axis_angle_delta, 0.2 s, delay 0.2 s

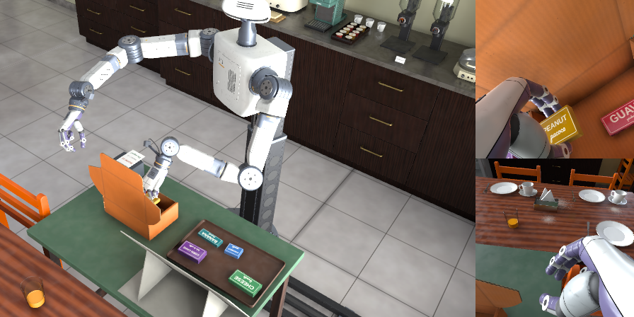R 730 -119 263, -7 53 -85, 99 14 0, 26, tips 15 26 125, 24 67 125, 6 67 125, -10 40 66, -21 39 60. L 562 137 123, 0 0 -100, -95 -32 0, 40, tips 15 -17 124, 23 -73 125, 7 -73 125, -10 -43 56, -22 -42 51. Base. Camera 1167 1436 1445, -48 -62 -62, -82 57 7

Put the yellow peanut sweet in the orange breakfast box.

right position: 0.0 -0.1 0.0; gripper: 2.6; thumb: 0.0 0.0 0.0; index: 0.0 0.0 0.0; middle: 0.0 0.0 0.0; ring: 0.0 0.0 0.0; little: 0.0 0.0 0.0
left position: 0.1 -0.1 -6.3; gripper: 2.6; thumb: 0.1 -1.4 -0.2; index: -0.1 0.7 -0.1; middle: 0.0 0.7 -0.2; ring: 0.0 0.0 0.0; little: 0.1 0.1 0.1
base: 0.0 0.0 0.0
